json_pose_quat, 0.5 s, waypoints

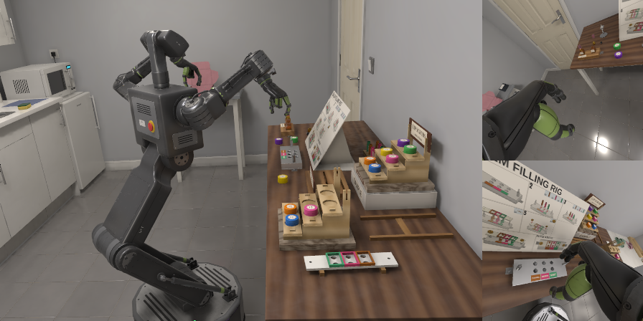R 549 -97 223, -1 0 -100, 22 -98 -1, 63, tips 15 8 124, 24 86 125, 6 86 125, -10 40 66, -21 39 60. L 402 400 331, 0 -2 -100, -100 0 0, 56, tips 15 -12 124, 23 -82 126, 6 -82 125, -10 -40 66, -22 -39 60. Base. Camera -694 -1415 671, 57 75 -35, 78 -62 -7
{"right": {"position": [0.549, -0.097, 0.223], "rotation": [0.003, -0.994, -0.110, 0.004], "gripper": 0.063, "thumb": [0.015, 0.008, 0.124], "index": [0.024, 0.086, 0.125], "middle": [0.006, 0.086, 0.125], "ring": [-0.010, 0.040, 0.066], "little": [-0.021, 0.039, 0.060]}, "left": {"position": [0.402, 0.400, 0.331], "rotation": [0.006, 0.708, -0.706, 0.006], "gripper": 0.056, "thumb": [0.015, -0.012, 0.124], "index": [0.023, -0.082, 0.126], "middle": [0.006, -0.082, 0.125], "ring": [-0.010, -0.040, 0.066], "little": [-0.022, -0.039, 0.060]}, "base": [0.000, 0.000, 0.000]}

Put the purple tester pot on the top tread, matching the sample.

{"right": {"position": [0.548, -0.098, 0.223], "rotation": [0.004, -0.994, -0.107, 0.002]}, "left": {"position": [0.401, 0.400, 0.332], "rotation": [0.004, 0.708, -0.707, 0.006], "middle": [0.007, -0.083, 0.125], "little": [-0.021, -0.039, 0.060]}, "base": [0.030, 0.080, 0.042]}
